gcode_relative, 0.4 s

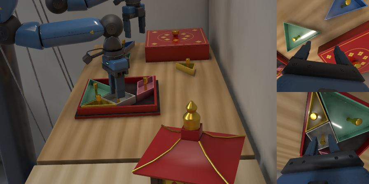R 345 -177 57, 0 0 -100, -52 86 0, 36. L 379 317 123, 0 0 -100, 66 75 0, 78. Base. Camera 511 -1350 573, -7 91 -40, 100 5 -7

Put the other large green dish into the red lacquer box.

T1 G91 G1 X-2.7 Y-17.0 Z35.3 A0.0 B0.0 C0.0 S78.3
T2 G91 G1 X-34.6 Y-54.5 Z-15.8 A0.1 B0.1 C-8.3 S78.0
